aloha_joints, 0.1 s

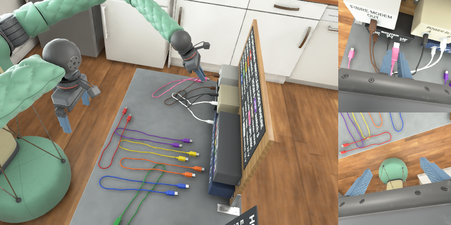R joints 119 48 -93 118 -65 97 -110, 619 -168 308, 0 0 -100, 0 -100 0, 110. L joints 113 48 -115 93 75 -58 55, 963 339 159, 58 5 -81, 7 -100 -1, 14. Torso joints 452. Camera 968 -636 902, -10 68 -72, 97 23 8
[1.975, 0.839, -2.014, 1.624, 1.311, -1.014, 0.964, 0.13, 2.073, 0.843, -1.631, 2.054, -1.135, 1.692, -1.913, 1.00, 0.452]

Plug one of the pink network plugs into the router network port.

[1.927, 0.771, -2.011, 1.557, 1.298, -0.975, 0.979, 0.00, 2.073, 0.843, -1.632, 2.055, -1.135, 1.691, -1.913, 1.00, 0.452]
